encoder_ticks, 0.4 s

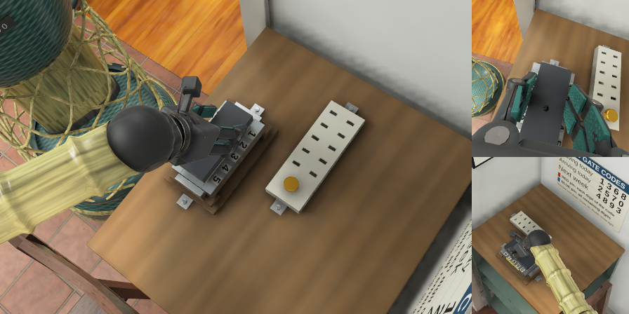R joints 103 23 78 109 114 51 -27, 611 192 94, -13 51 -85, 97 25 0, 54. Torso joints 593. Camera 954 64 858, -34 14 -93, 62 77 -11
3221,2311,2941,3283,3342,2628,1741,54,593

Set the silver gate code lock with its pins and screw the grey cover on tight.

3214,2310,2934,3283,3334,2620,1741,43,593
